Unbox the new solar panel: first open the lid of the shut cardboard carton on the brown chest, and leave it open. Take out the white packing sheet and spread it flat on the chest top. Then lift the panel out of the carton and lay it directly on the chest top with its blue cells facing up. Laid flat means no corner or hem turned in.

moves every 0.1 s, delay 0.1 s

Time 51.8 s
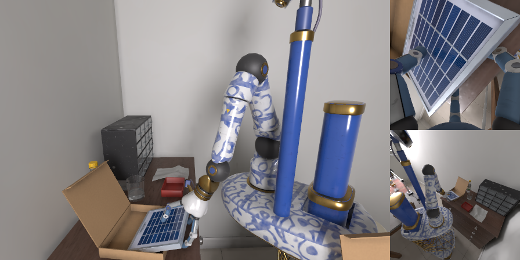C514 R487618394451587506586550490103t500441646i551530646m448530647e545489409

Rt500501500i495497500m505498500
Ri495497500m505498500
Rt500500501i495497500m505498500
Rt500502500i495497500m504497500
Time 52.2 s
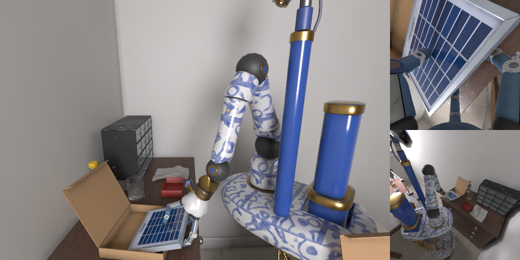C514 R487618394451587506586550490089t500447646i544526646m455526646e545489409

Rt500504500i495497500m504497500
Rt500504500i496497500m504497500
Rt500505500i496498500m504498500
Rt500505500i496498500m504498500
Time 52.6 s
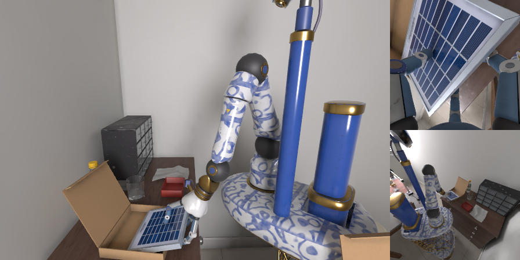C514 R487618394451587506586550490079t500450647i539522646m459523647e545489409

Rt500499500i496498500m504498500
Ri496498500m504498500
Rt500499500i496498500m504498500
Ri496498500m504498500
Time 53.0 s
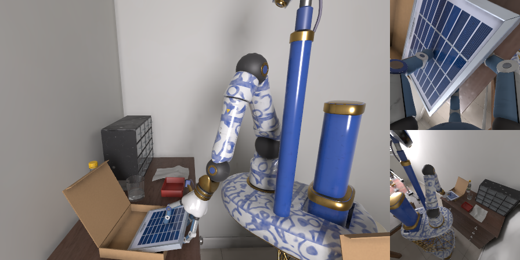C514 R487617394451587506586550490073t500450647i535520646m463521647e545489409

Ri496498500m504498500
Ri496497500m504497500
Ri496497500m504497500
Ri496498500m504497500
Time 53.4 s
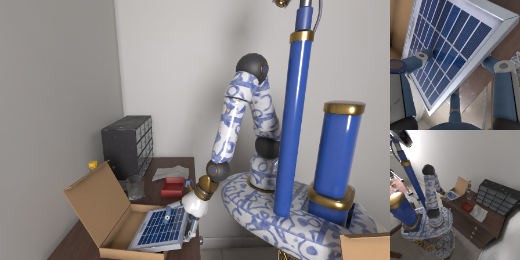C514 R487618394451587506586550490065t500450647i530517646m468518647e545489409

Ri496498500m504498500
Ri496498500m505498500
Ri496498500m504498500
Ri496498500m504498500
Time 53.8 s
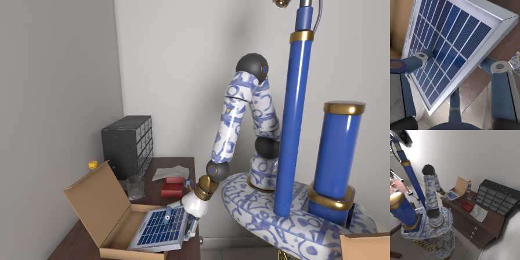C514 R487618394451587506586550490058t500450647i525515646m473515647e545489409

Ri496498500m504497500
Ri496498500m504497500
Ri496497500m504498500
Ri496497500m505498500
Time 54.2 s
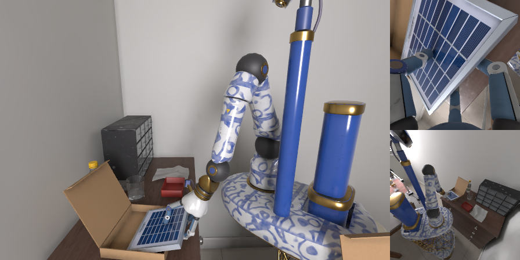C514 R487618394451587506586550490051t500450647i521513646m477513647e545489409

Ri496497500m504498500
Ri496498500m504497500
Ri496498500m504497500
Ri495497500m504497500
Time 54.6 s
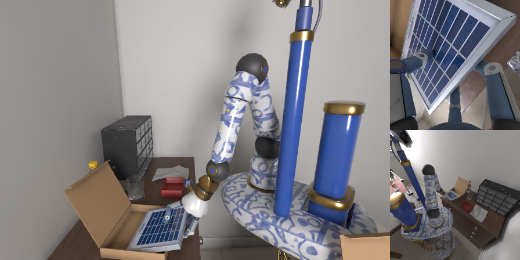C514 R487618394451587506586550490044t500450647i517510647m482510647e545489409

Ri495497500m505498500
Ri495497500m505497500
Ri495496500m505497500
Ri495496499m505497500
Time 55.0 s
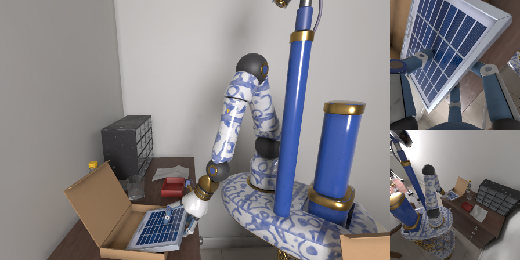C514 R487618394451587506586550490036t500450647i512508647m488507647e545489409

Ri494496499m505497499
Ri494496499m506497499
Rm505497500
Rt500505500i494496496m505497497
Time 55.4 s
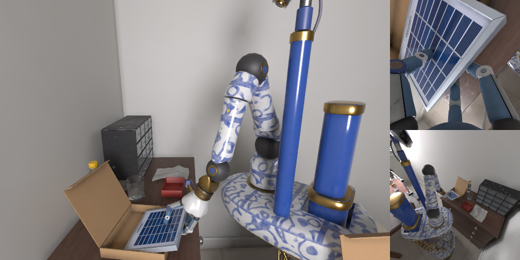C514 R487618394451587506586550490029t500450647i507505648m493504647e545489409

Rt500507499i492495494m507496494
Rt500509499i491494494m508495494
Rt500507499i493495496m507497496
R501500500500500500500
hold
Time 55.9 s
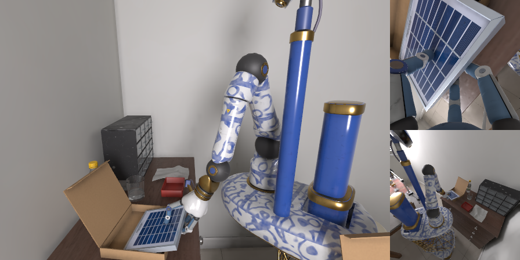C514 R487617394450587506586550489025t500452646i506503646m494502645e545489409

hold
R498494501
R496488501
R495483501
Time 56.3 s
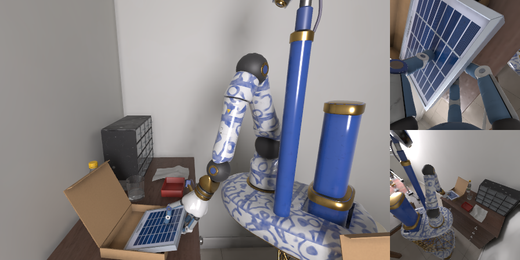C514 R487617394450586506586550490024t500453646i506503646m494502645e546488409

R494482501t500504500i492496496m508497497
R493481501t500503500i491496496
R492480501t500504500i489496495m510497496
R490479502t500505499i488495494m512496494
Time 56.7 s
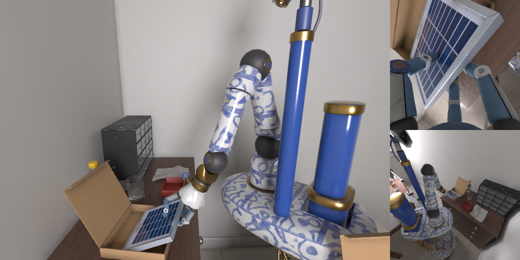C514 R485609394450587506586550489019t500459646i506501646m494501646e549485414

R489478502t500505499i487495493m513496493
R491483502t500505499i486495492m514496493
R496491501t500505499i485495491m515496492
Rt500505499i484495491m516496491
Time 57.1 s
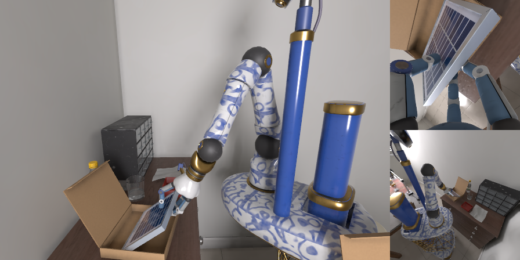C514 R480601395451587506586550489015t500465645i505499646m495498646e552482420

Rt500505499i483495490m517496490
Rt500505499i483495489m517495489
R497493501t500505499i478493488m521493488
R492484501t500505499i477492487m522493487
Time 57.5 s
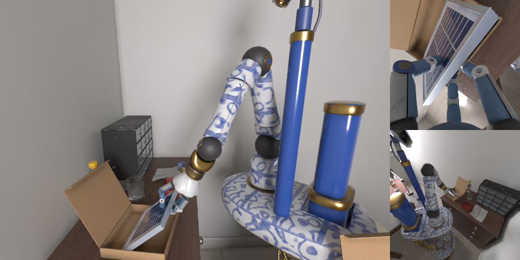C514 R480600395450587506586550489012t500470644i505498646m495497645e552482420

R490476501t500506498i476492485m524493486
R491472501t500507498i475492484m525493485
R493468501t500508497i474493482m526493483
R495464501t500508498i473493482m527494482
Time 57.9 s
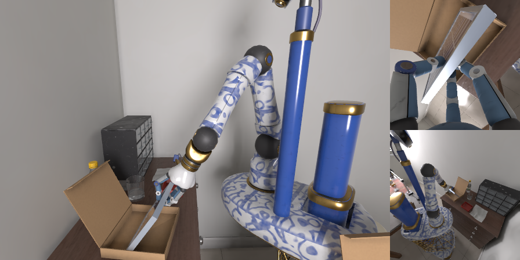C514 R476590396451587507586550489012t500473644i505494647m495494646e556479426

R498460501t500508497i472493480m528494481
R502456500t500510496i471492479m528493479
R505459499t500509496i470491478m529492478
R505464499t500510496i469491477m530492477
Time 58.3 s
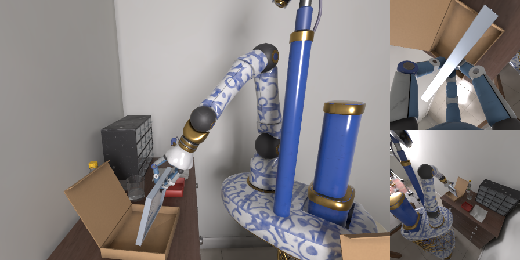C514 R476576396451587506586550489011t500475643i505494647m496494646e563477431

R502477499t500510496i469491476m531491477
R501490500t500511495i468490474m531491475
Rt500512495i467490473m532490474
hold
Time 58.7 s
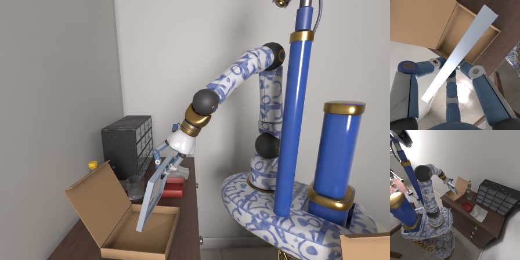C514 R477566395451587506586550489010t500476643i505494647m496494646e568476434

hold
R503499508500503501500
R507499519500507501500
R512498531500512501500
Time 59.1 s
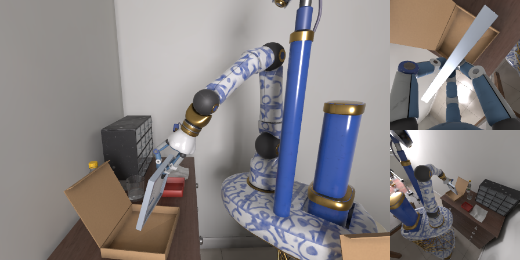C514 R479566399451587508585550486010t500476643i505494647m496494646e570476435

R515499540500515500500
R516499546500517500500
R516499548501518500500
R515499549501518501500
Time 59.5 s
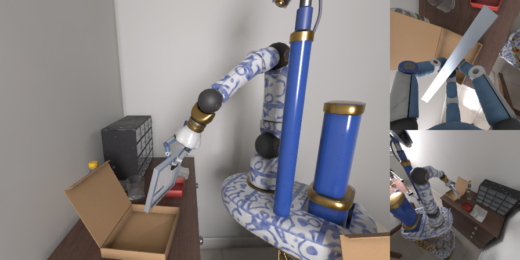C514 R484566415453587518581550468010t500476643i505494647m496494646e576476438

R512499551501518501500
R509500554502519501500
R506500556503519501500
R502501557503519502500
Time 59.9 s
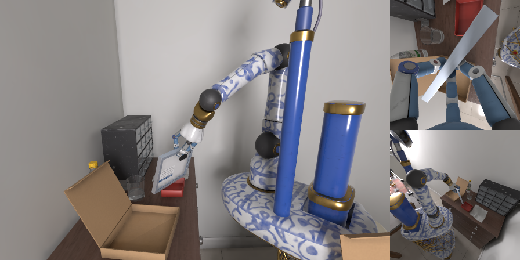C514 R488566440460586532567552447010t500476643i505494647m496494646e582476441

R500501559503519502500
R499501559503519502500
R499501559504519502500
R499501559504519502500
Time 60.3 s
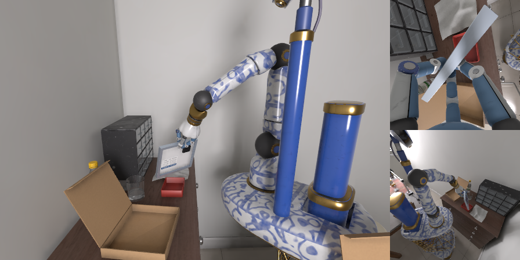C514 R487567466468584545549555433010t500476643i505494647m496494646e578476441

R498501559504518502500
R497502559504518502500
R496503558504517502500
R494506556504514502500
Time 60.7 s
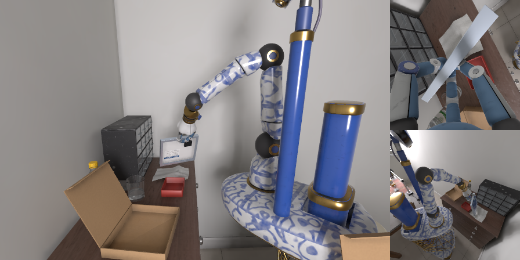C514 R486569490479581555530558424010t500476643i505494647m496494646e567476442

R493508553504512502500
R491510550504510501500e461509506
R489512549504509501500
R488513548505507501500
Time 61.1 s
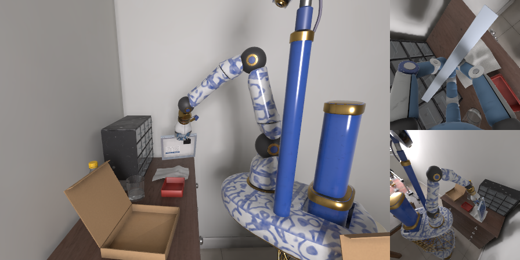C514 R482573512487579560517562423010t500476643i505494647m496494646e551480444

R488514548505507501500
R488514547504506501500
R487514547504506501500
R488514547504507501500
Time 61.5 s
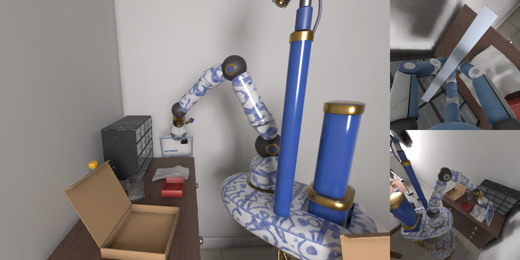C514 R477579529492576564510565424010t500476643i505494647m496494646e539485449

R488514547504507501500
R488516544504506501500
R489517540504505501500
R492519528503503500500
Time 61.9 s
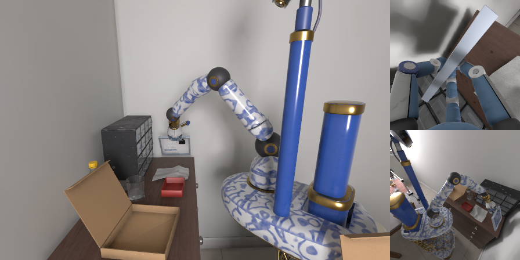C514 R472585548499574568502568426010t500476643i505494647m496494646e526495458

R496521514502501500500
R498521501
R499519495501500501500
R500515490
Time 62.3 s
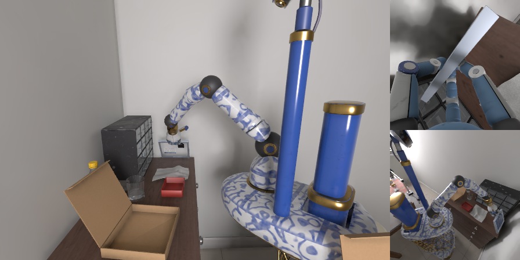C514 R471594552500572569500569428010t500477643i505494646m495493646e518503461

R500515488
R500510491
R500505496
R500502499
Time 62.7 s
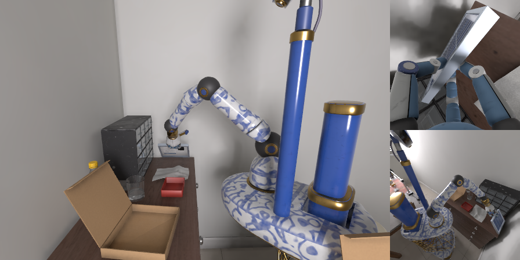C514 R471598549499572570500570428010t500476643i505494646m495493646e516505458

hold
Rt500500499i479494487m521494487
Rt500480503i506503504m494503504
Rt500480503i507504504
R500500501t500479502i507505504m497502502
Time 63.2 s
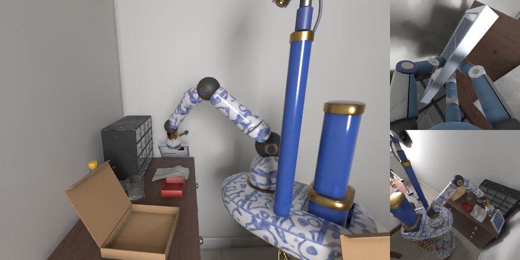C514 R471599549500572570500570428015t500470644i506494647m494493647e516505458

R500499500t500489502i506503503
Ri502500501m501498499
Rt500497502i497497498m502497498
Rt500496502i493494496m502496498
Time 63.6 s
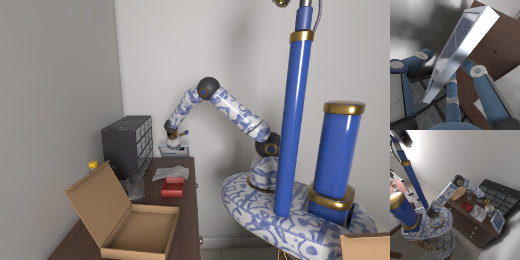C514 R471599549500572569500569428032t500449648i512498651m492496649e516505459

R500500500t500495502i493495496m502496497
R500499500t500494501i496498497m502496497
Rt500493501m502498499
Rt500493500i500502500m501501500
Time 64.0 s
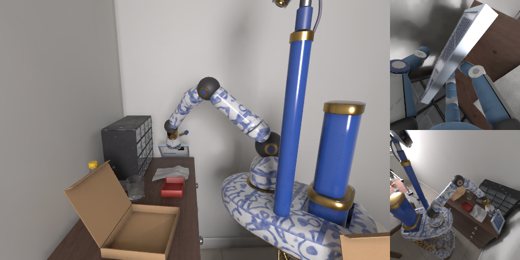C514 R471599549500572569500569428035t500443650i507494648m493493647e516505459

R500500500t500493500i501502501m501503501
Rt500494500i501501501m501504502
R500503497t500495500
R501509491t500495500i501499501m500501502
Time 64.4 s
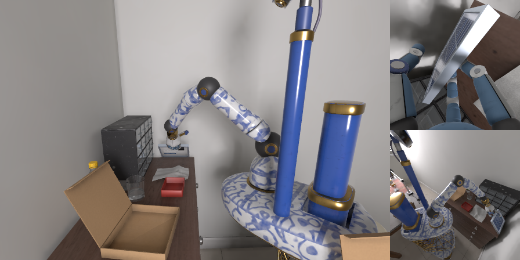C514 R471599549500572569500569428039t500434650i508497649m493497649e516505459

R501516487t500494500i500498501m500499500
R501520485t500494500i500497500m500498499
R501522485t500494499i498496499m497497499
R500521486t500495499i497495497m496497499
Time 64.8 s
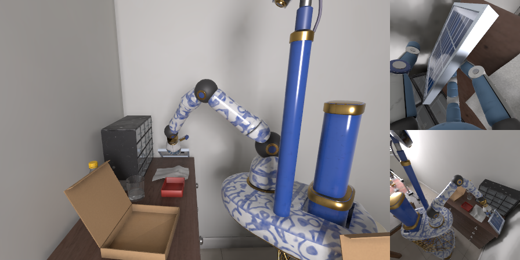C514 R471606543499572569500569428045t500426650i509496650m493497650e513507455

R500521488i498496497m496497499e487514488
R500521491i500499498m501499499
R500519493i502502500m502501500
R501517496498500499500i503504501m503502500
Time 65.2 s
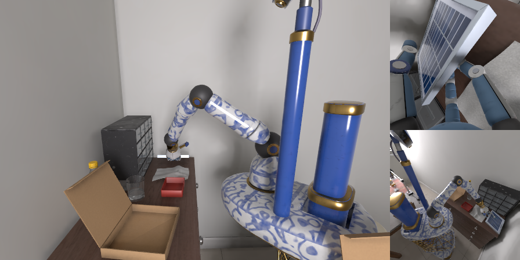C514 R471615539499572569500569428050t500422649i507494648m490494649e508512450

R501515498496500500500i503505502m504501500
R501513501496500500500i502504502m505500499
R500510501496500500500i500501502m505498499
R500506501497500500500i499498500m503495498
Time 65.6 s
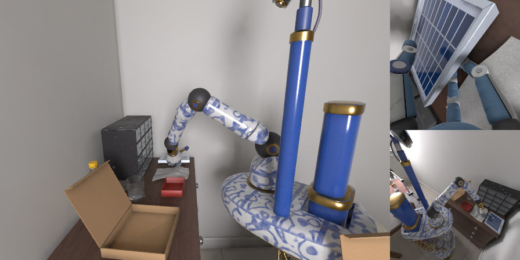C514 R471622538500575566500566425047t500422649i510499650m494498649e506516452

R500504501i498497499m500493497
Ri497499499m497494498
Ri497501500m495496499
Ri497505501m495499500
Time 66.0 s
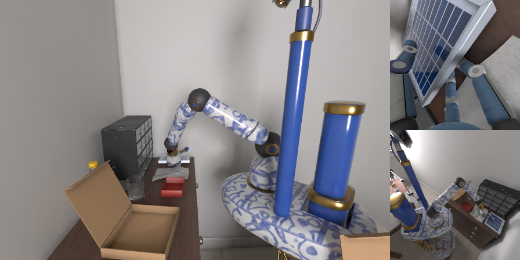C514 R471623538500576565501565424050t500422649i508493648m493492647e507516455

Ri498507502m496503501
Ri500510503m499506502
Ri503509503m501506502
R500501500499500500500i501504501m501502501
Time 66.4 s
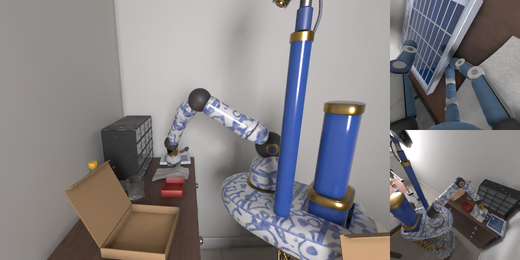C514 R471622538500576565500565424049t500422649i506495648m490495649e507516455

Ri500499499m499498499
R500502500498500500500t500499500i501499500m498498499
R500501501t500498500i502500500m497500500
Rt500497499i503502500m497501500
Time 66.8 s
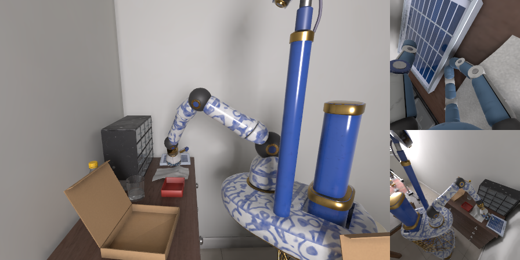C514 R471623538500577563501563423051t500421649i506493647m489493647e507516456

R500499501499500500500t500497499i505504500m496504500
Rt500497499i514512500m488512499
R500500501499500500500t500498499i521521499m483521499
R500500501497500500500t500498499i528525499m477521499
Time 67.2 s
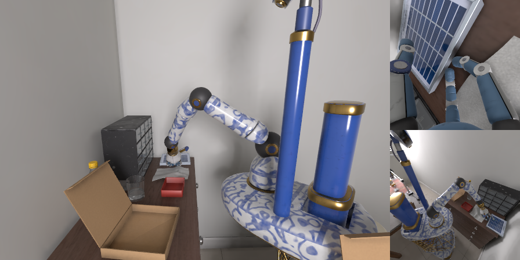C514 R471622539500578563500563422059t500418648i513499646m484499646e508515457

R500500501495500500500t500500499i535527498m465527498
R501501502493500500500i540530496m460531496
R500502502492500500500i542532494m458533494
R500504503491500500500i539530493m462532493
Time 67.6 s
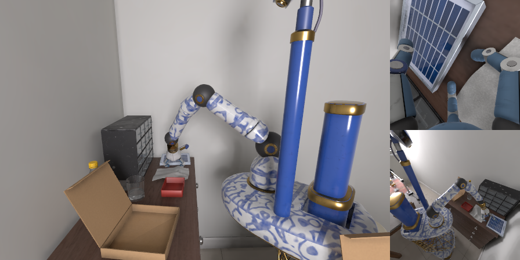C514 R471620539500582557500557418103t500418647i544519642m455518642e511512463

R500505503491500500500i532527493m469529493
R500506503491500500500i523522494m478525494
R500506502492500500500i512517496m489519496
R500505500493500500500i502512500m499514499
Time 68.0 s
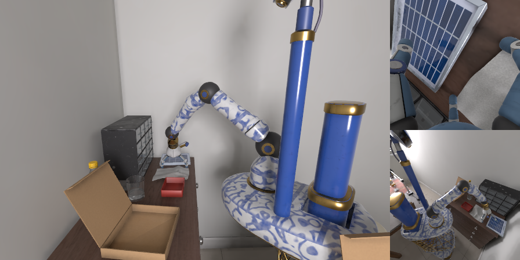C514 R471619541500589546500546411142t500418647i576539638m424540638e518510473

R500503496493500500500i495508502m507510502
R500501495495500500500t500501500i488503505m513504505
R500499495497500500500i484497506m516499506
R500494495498500499500i482494506m519496506
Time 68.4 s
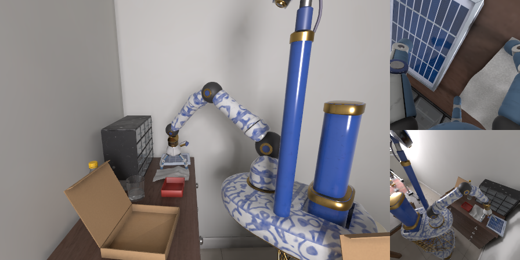C514 R471619539500593537500537407142t500418647i570547641m430549641e522509479

R500488495498500499500i482493505m519494505
R500479495i490489503m511488504
R500470495499500500500t500502500i496490502m504488502
R501464495499499500500t500503500i499492501m499490501
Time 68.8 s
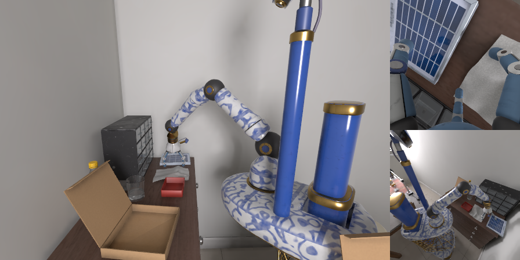C514 R471611537500593535500535407125t500419647i555535646m447537646e525505478

R502461493t500504500m499494500
R506459486499498500500t500504500
R511458478499497500500t500504500
R514458473499497500500t500504500
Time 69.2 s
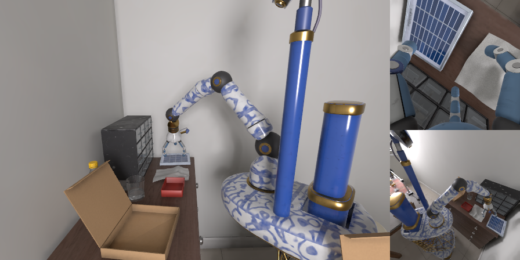C514 R473596533499594535502535406119t500424647i554532647m446532646e531498474

R516458470500496499500t500504500
R515463472500496499500t500504500
R513469476499497500500t500504500
R508480485499498500500t500504500
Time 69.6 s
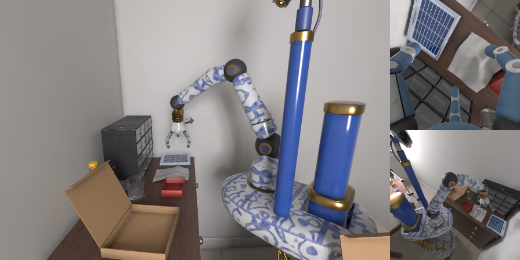C514 R479580521497594535507535407115t500430647i554532647m446532646e544487464

R504491493t500504500
Rt500504500
Rt500504500
hold
